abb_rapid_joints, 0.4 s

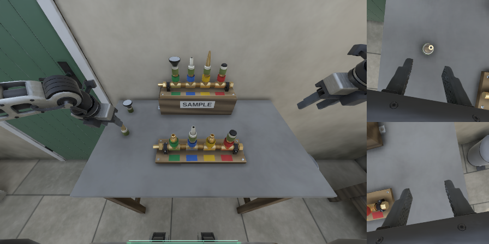R joints 75 86 -66 112 -96 80 26, 426 -413 223, 35 1 -94, 0 -100 -1, 54. L joints 90 68 -103 120 -113 66 53, 438 275 120, 35 -3 -94, -8 -100 0, 48. Torso joints 475. Base. Head 0 49. Camera 118 0 495, 66 0 -75, 0 -100 0
T_ROB_R: MoveAbsJ [74.6,86.2,-66.0,111.8,-96.1,80.0,25.7], vmax, fine, tool0;
T_ROB_R: g_MoveTo 53.7;
T_ROB_L: MoveAbsJ [90.1,68.3,-103.2,119.9,-112.9,65.6,52.7], vmax, fine, tool0;
T_ROB_L: g_MoveTo 48.3;
Set_torso [474.8];
Set_base [0.0,0.0,0.0];
Set_head [0.0,49.0];

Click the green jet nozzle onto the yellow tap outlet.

T_ROB_R: MoveAbsJ [74.6,86.2,-66.0,111.3,-96.3,79.9,25.2], vmax, fine, tool0;
T_ROB_L: MoveAbsJ [88.5,67.3,-103.7,118.2,-114.2,64.0,52.8], vmax, fine, tool0;
Set_head [-0.1,48.9];
